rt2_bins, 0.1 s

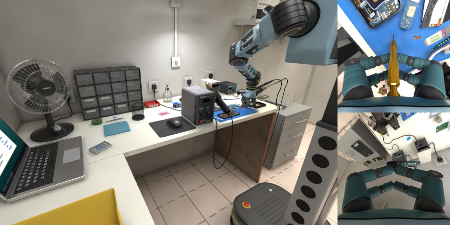R 481 -190 1151, 41 -23 -88, 50 87 0, 0, tips 19 -8 109, 19 9 109, -19 7 109, -19 -7 108. L 392 -77 777, 1 1 -100, 87 -49 0, 1, tips 19 9 108, 19 -8 107, -19 -7 108, -19 7 108. Base. Camera -323 902 1214, 82 -43 -39, -47 -88 -2

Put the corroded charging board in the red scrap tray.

0 128 128 128 128 128 128 255 128 128 128 128 128 128 128 128 128 128 128 128 129 128 134 130 127 128 255 128 127 128 128 129 129 128 128 129 128 128 129 128 128 128
